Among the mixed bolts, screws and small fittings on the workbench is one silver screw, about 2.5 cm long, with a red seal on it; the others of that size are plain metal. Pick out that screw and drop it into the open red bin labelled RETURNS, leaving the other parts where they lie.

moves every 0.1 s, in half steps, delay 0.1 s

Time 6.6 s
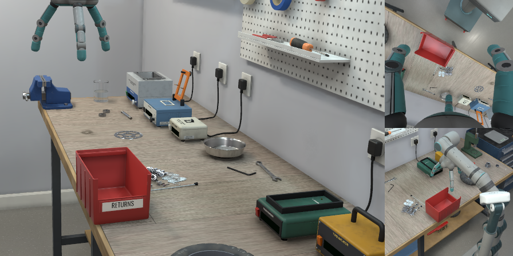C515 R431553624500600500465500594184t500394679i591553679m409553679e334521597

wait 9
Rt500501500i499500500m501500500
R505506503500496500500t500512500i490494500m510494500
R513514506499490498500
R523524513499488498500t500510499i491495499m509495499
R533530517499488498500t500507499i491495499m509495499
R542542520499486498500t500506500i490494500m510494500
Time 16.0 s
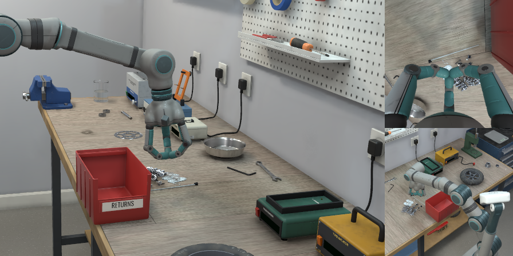C515 R493635657515599499410514542001t500490660i510506659m493505661e383546624

hold
R496488493501504502500
R489474487501506504500
R479460475502508506500
R467454462502508506500
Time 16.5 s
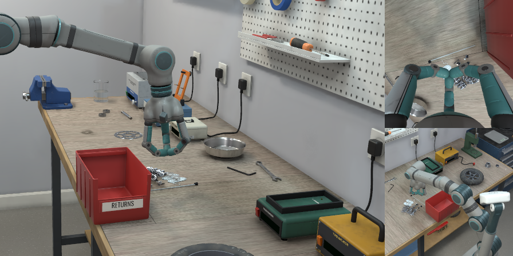C515 R491632655513599499411512544001t500490660i510506660m493505661e382545623

R453450446502510506500
R442458433501510508500
R435468424501510508500
R433476423501510508500
R432486421501510508500
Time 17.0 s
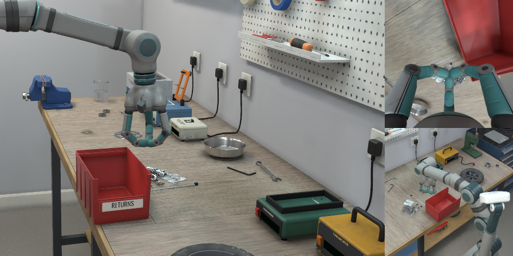C515 R477621638507600500415506553001t500490660i510506660m493505661e371535614

R433496423501510508500
R440506433500510506500
R453516446498508507500
R469522464498506507500
R483522480499506504500
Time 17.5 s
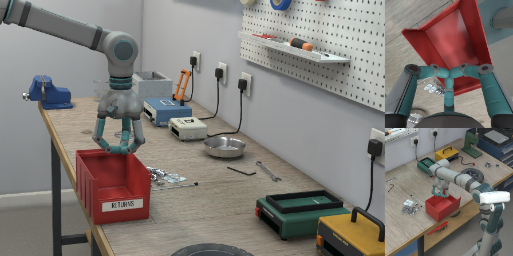C515 R461623620502600500420501560001t500490660i510506660m493505661e358528604

R493514492
hold
hold
hold
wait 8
R500510500
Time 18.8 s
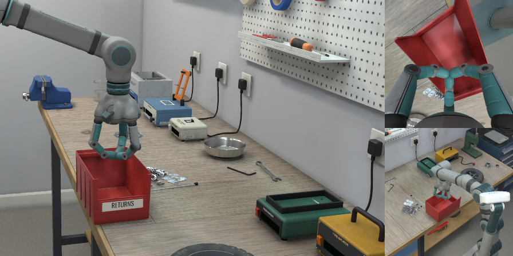C515 R460625618500600500421500561001t500490660i510506660m493505661e357528604

R500526500
R498544501
R500556500
R500558500
R499552498
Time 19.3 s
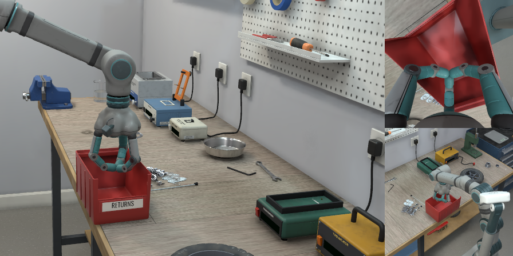C515 R460635618500600500421500561001t500490660i510506660m493505661e359529604

R500538500500500500500
R500526500t500502499i498499499m503498498
R500512500t500501499i499500499m501499499
Rt500499500i501501500m499501500
Rt500496500i503502500m497502500
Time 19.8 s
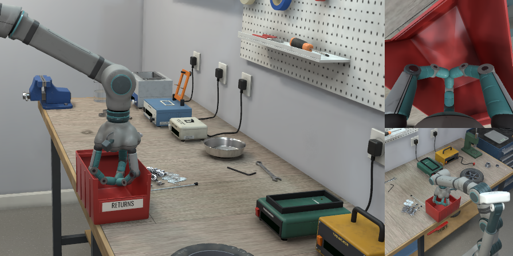C515 R460643618500600500421500561001t500490661i511506660m493505661e362531605

Rt500494500i504502500m493504500
Ri502501501m494503500
Ri501501501
Rm498500500
R500498500
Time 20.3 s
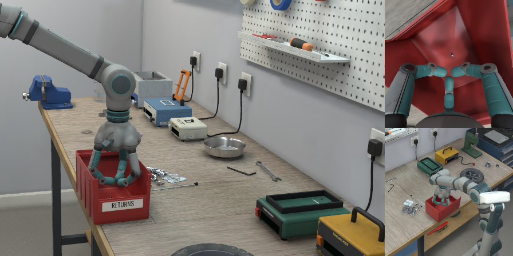C515 R460643618500600500421500561012t500484660i514508660m486509661e362531605

R500486500
R500470500
R500446500
R500428500t500494500i506503500m495503500
R500414500t500487500i511506500m489506500
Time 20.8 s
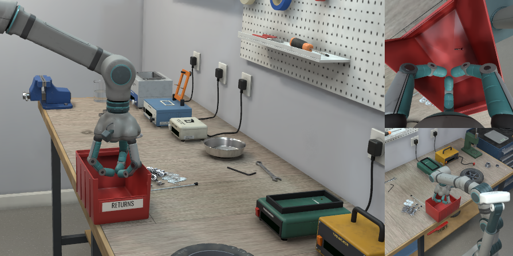C515 R460635618500600500421500561013t500484660i514508660m486508661e360529605

R500412500
R500416500
R500428500
R500450500
R500468500
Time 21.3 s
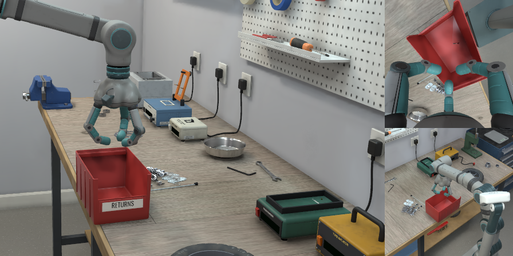C515 R460613618500600500421500561037t500471660i524514660m475514661e355527603

R500484500
hold
hold
hold
hold
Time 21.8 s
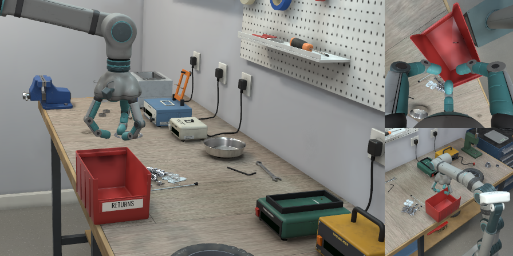C515 R460610618500600500421500561038t500471660i525514660m475514661e355526603

hold
hold
hold
hold
hold
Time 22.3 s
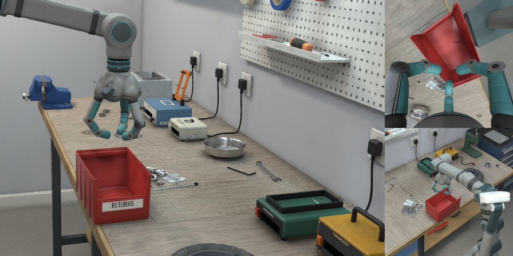C515 R460610618500600500421500561038t500471660i525514660m475514661e355526603

done
